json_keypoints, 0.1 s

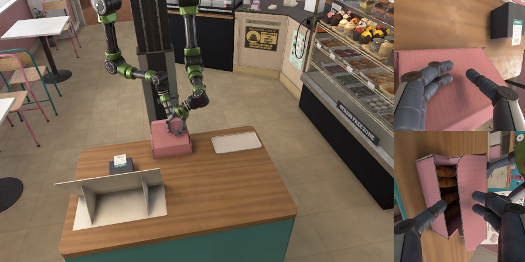R 419 40 150, 81 15 -56, 57 0 82, 39, tips 0 -29 146, 12 28 146, -12 28 147. L 548 40 150, 23 -47 -85, -11 -88 45, 20, tips 0 19 146, 12 -18 147, -12 -18 147. Base. Camera 1808 10 1123, -78 10 -62, 16 99 -4
{"right": {"points": [321.5, 21.5, 217.6, 402.4, 39.6, 126.0, 436.1, 39.6, 174.9], "thumb": [0.0, -28.6, 145.6], "index": [11.5, 27.9, 146.2], "middle": [-11.5, 28.0, 146.5]}, "left": {"points": [520.4, 96.2, 252.1, 545.8, 22.5, 158.7, 550.3, 57.5, 140.8], "thumb": [0.0, 19.0, 145.7], "index": [11.5, -17.7, 146.7], "middle": [-11.5, -17.6, 146.5]}, "base": [0.0, 0.0, 0.000]}

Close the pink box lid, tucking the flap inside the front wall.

{"right": {"points": [331.2, 21.6, 198.5, 411.3, 39.2, 106.0, 445.4, 39.5, 154.7], "thumb": [0.0, -28.7, 145.5], "index": [11.5, 28.0, 146.1], "middle": [-11.5, 28.1, 146.5]}, "left": {"points": [519.2, 95.8, 251.8, 544.6, 21.6, 158.7, 549.2, 57.7, 140.2], "thumb": [0.0, 19.2, 145.7], "index": [11.5, -17.9, 146.7], "middle": [-11.5, -19.2, 146.5]}, "base": [0.0, 0.2, 0.000]}
